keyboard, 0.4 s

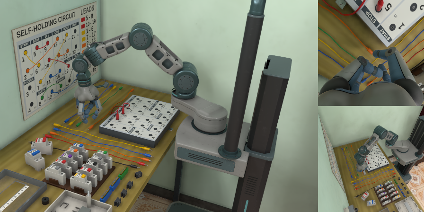R -270 837 1440, 12 99 1, -34 5 -94, 0, tips 0 28 121, 20 0 157, 0 45 157, -20 0 157. Base. Camera 870, 3 47 88, 100 -6 0

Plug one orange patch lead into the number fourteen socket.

> d4 f32 w14 i2 q1 l1
